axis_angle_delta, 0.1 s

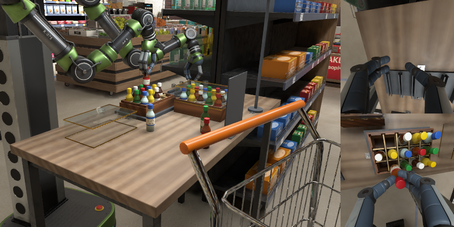R 390 228 1010, -3 -16 -99, -19 -97 17, 4, tips 0 -10 144, 12 9 146, -12 13 146. L 483 618 912, -15 5 -99, 93 -34 -16, 32, tips 0 26 145, 12 -24 147, -12 -24 147. Base. Camera 1004 -1033 1283, -35 88 -32, 93 37 3

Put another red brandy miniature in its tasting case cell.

right position: 0.1 -0.1 -1.3; rotation: -0.04 -1.00 0.00 2.0; gripper: 0.0; thumb: 0.0 1.2 -0.5; index: 0.0 -1.1 -0.5; middle: 0.0 -1.4 -0.6
left position: 0.0 0.0 0.0; gripper: 3.3; thumb: 0.0 0.0 0.0; index: 0.0 -0.1 0.0; middle: 0.0 0.0 0.0
base: 0.0 0.0 0.0
